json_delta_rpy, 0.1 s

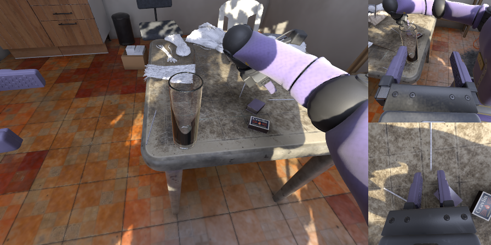R 519 -304 56, -1 -71 -71, -100 2 -1, 23. L 312 124 225, 14 -99 -7, -99 -13 -6, 68. Camera 186 -11 321, 65 -10 -75, -15 -99 0

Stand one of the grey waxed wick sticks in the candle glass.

{"right": {"position": {"x": -0.9, "y": -6.1, "z": -6.6}}, "left": {"position": {"x": 0.0, "y": 0.3, "z": 0.0}}}
